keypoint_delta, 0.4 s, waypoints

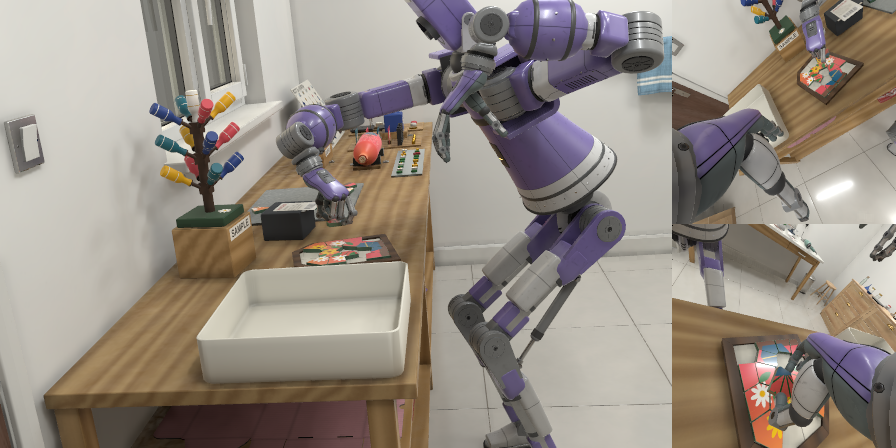R -52 487 1725, -7 100 6, 75 9 -65, 21, tips 17 21 107, 18 71 108, 6 45 63, -10 42 56. L 240 275 1454, 29 94 -15, 95 -30 -3, 96, tips 15 12 123, 21 -106 124, 4 -106 125, -12 -107 122. Base. Camera 560, -3 27 96, 99 11 0

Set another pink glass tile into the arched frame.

R523536467504500481488498510t500509497i501490496m500500500r500500500 L501500500499501500499499499 B500500500
